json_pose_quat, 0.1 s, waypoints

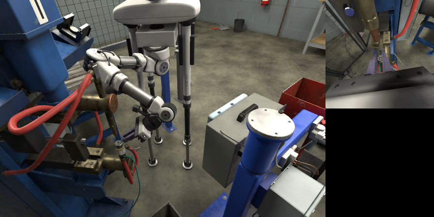R 662 -83 957, 15 -82 -54, -98 -19 1, 13. Camera 1179 194 1542, -77 -15 -62, -14 99 -7
{"arm": {"position": [0.662, -0.083, 0.957], "rotation": [0.308, 0.681, -0.556, 0.364], "gripper": 0.013}}

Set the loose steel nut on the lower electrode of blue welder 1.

{"arm": {"position": [0.663, -0.090, 0.955], "rotation": [0.305, 0.683, -0.555, 0.363], "gripper": 0.000}}
